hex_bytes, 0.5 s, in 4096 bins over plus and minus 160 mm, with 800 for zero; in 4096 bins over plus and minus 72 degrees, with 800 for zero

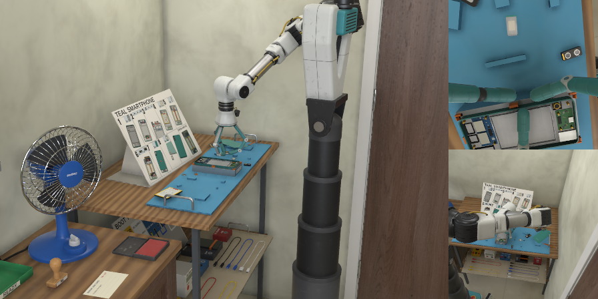R 11 773 2165, 1 100 2, 48 1 -88, 20, tips 0 -16 167, 14 8 167, -14 8 167. Base. Camera 809, 0 32 95, 100 -1 0

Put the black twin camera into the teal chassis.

A6D9A28CB8047E83E6E33800800800800800800800800800800800800
